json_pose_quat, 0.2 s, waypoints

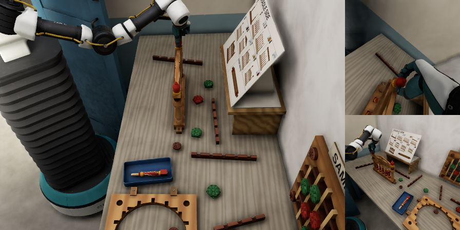R 632 -263 243, 0 0 -100, 56 83 0, 27, tips 15 25 125, 24 66 126, 7 68 126, -10 40 66, -21 39 60. Base. Camera 42 -1302 1024, 31 61 -73, 86 -51 -6
{"arm": {"position": [0.632, -0.263, 0.243], "rotation": [0.002, -0.291, -0.957, 0.001], "gripper": 0.027, "thumb": [0.015, 0.025, 0.125], "index": [0.024, 0.066, 0.126], "middle": [0.007, 0.068, 0.126], "ring": [-0.010, 0.040, 0.066], "little": [-0.021, 0.039, 0.060]}, "base": [0.000, 0.000, 0.000]}

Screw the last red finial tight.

{"arm": {"position": [0.631, -0.263, 0.242], "rotation": [0.000, -0.461, -0.887, 0.003], "gripper": 0.010, "thumb": [0.017, 0.040, 0.121], "index": [0.023, 0.062, 0.124], "middle": [0.007, 0.061, 0.123], "ring": [-0.010, 0.040, 0.063], "little": [-0.020, 0.039, 0.057]}}
